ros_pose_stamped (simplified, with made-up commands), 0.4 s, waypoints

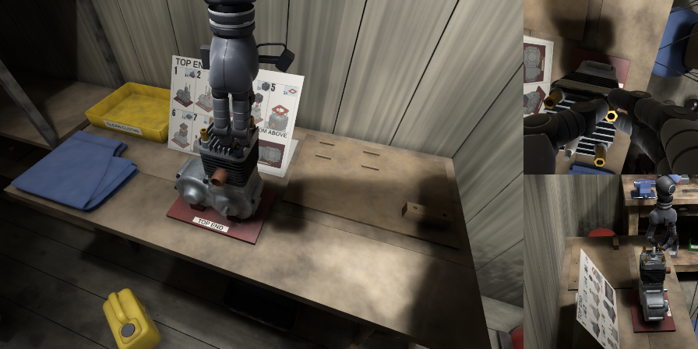R 494 135 304, 0 1 -100, -100 -2 0, 1, tips 0 -14 176, 15 6 176, -15 13 178. Base. Camera 132 15 606, 66 15 -74, 21 -98 0
pose: {position: {x: 0.4943, y: 0.1345, z: 0.3043}, orientation: {x: -0.715, y: 0.699, z: 0.003, w: 0.001}}
gripper: {position: 0.0007}
thumb: {thumb_x: 0.0000, thumb_y: -0.0137, thumb_z: 0.1757}
index: {index_x: 0.0152, index_y: 0.0058, index_z: 0.1758}
middle: {middle_x: -0.0152, middle_y: 0.0133, middle_z: 0.1784}
base: {forward: 0.0000, left: 0.0000, turn_left: 0.000}

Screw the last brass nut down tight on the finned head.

pose: {position: {x: 0.4890, y: 0.1355, z: 0.3039}, orientation: {x: -0.388, y: 0.922, z: 0.001, w: -0.002}}
gripper: {position: 0.0000}
thumb: {thumb_x: 0.0000, thumb_y: -0.0002, thumb_z: 0.1696}
index: {index_x: 0.0152, index_y: -0.0008, index_z: 0.1730}
middle: {middle_x: -0.0152, middle_y: -0.0003, middle_z: 0.1726}
base: {forward: -0.0002, left: -0.0001, turn_left: -0.001}
